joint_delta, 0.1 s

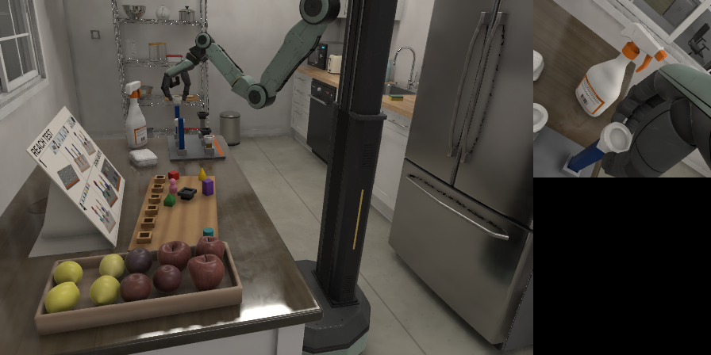R joints 44 28 101 27 -98 -34, 579 -341 1117, 4 0 -100, 100 1 4, 36, tips 20 26 149, 31 81 150, 8 80 150, -14 51 68. Torso joints 780. Base. Camera 609 1398 1462, -23 -89 -39, -97 23 4

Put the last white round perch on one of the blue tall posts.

R499497495501506487486t501515497i499492498m500493498r500499501 B500500500
